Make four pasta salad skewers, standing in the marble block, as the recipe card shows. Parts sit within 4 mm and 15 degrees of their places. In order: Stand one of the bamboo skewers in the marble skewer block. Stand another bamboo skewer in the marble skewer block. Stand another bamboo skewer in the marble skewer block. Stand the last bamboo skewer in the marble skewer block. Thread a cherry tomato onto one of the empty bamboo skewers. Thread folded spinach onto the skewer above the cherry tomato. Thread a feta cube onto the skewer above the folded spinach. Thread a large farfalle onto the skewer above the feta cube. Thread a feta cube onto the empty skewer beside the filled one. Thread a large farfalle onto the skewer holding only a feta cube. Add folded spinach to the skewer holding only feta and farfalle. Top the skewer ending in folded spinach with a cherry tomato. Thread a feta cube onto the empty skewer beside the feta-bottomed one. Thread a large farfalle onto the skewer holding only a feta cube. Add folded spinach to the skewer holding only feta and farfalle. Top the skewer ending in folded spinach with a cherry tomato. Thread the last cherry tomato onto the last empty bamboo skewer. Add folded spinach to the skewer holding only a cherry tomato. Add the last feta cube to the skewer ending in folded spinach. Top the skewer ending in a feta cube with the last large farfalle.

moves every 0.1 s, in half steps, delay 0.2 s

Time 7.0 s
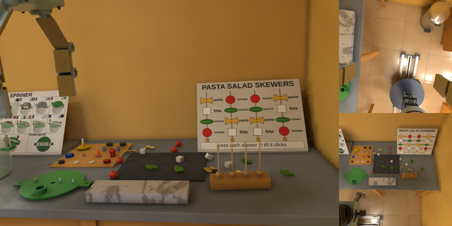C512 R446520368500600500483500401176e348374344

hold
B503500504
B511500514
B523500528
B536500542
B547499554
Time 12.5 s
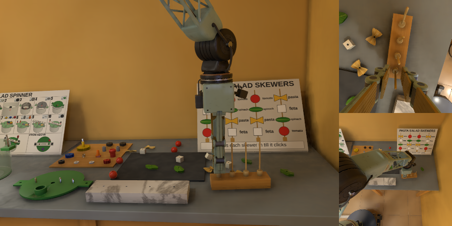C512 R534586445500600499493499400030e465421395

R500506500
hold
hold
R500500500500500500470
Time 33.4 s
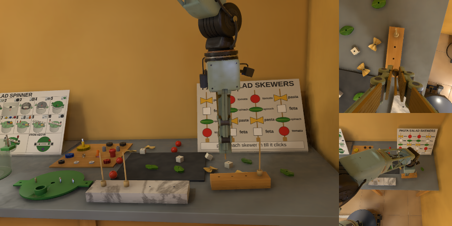C512 R533570441502600501490501401014e457410388

R385522488499504504500
R385520488499504504500
R387522488499504504500
R391520489
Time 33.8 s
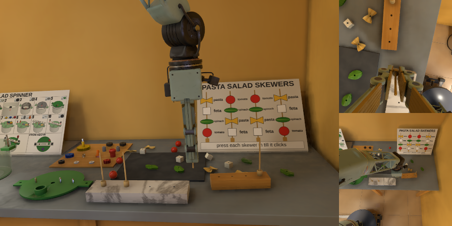C512 R509574439502600500487501401014e445402389

R406518491499502504500
R422514493499502506500
R445510496
R463508497501502504500
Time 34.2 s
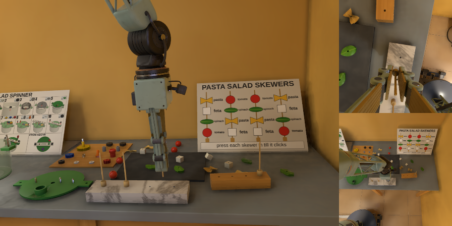C512 R489578437502600500485500401014e437398390

R479504497
R488502498
hold
hold
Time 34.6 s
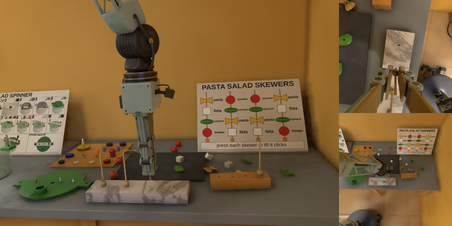C512 R483579436501600500484500401014e435397390

hold
R500514500
R500526500
R500532502
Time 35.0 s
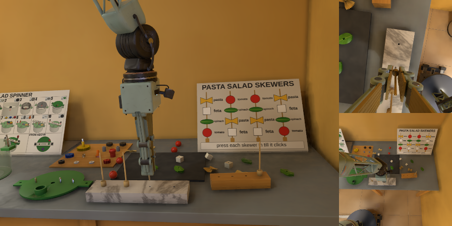C512 R483579436500600500484500401014e435397390

R500526500
R500524500
R500524500
R500520500
